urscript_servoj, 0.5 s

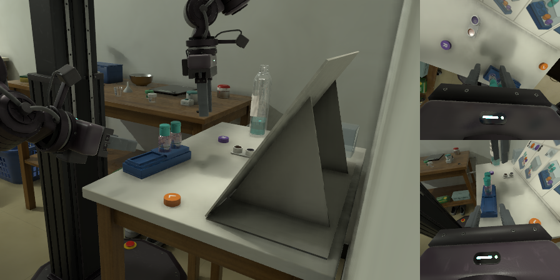R joints 33 52 -117 72 21 48 -146, 257 -173 83, 6 93 -37, 100 -6 0, 42. L joints 29 24 -74 95 -69 -60 -18, 317 34 122, 12 0 -99, 38 -93 4, 44. Torso joints 931. Base. Camera 691 -599 289, -47 83 -31, 86 51 5
servoj([0.5814, 0.9137, -2.0388, 1.2591, 0.3663, 0.8440, -2.5517]) # right
rq_move(158) # right
servoj([0.5100, 0.4176, -1.2889, 1.6575, -1.2095, -1.0459, -0.3175]) # left
rq_move(154) # left
set_torso([0.931])
set_base([0.000, 0.000, 0.0000])

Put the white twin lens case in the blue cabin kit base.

servoj([0.5777, 0.9838, -2.0315, 1.2170, 0.3842, 0.9567, -2.5382]) # right
servoj([0.6667, 0.6402, -1.5103, 1.6262, -0.7630, -0.8666, -0.9410]) # left
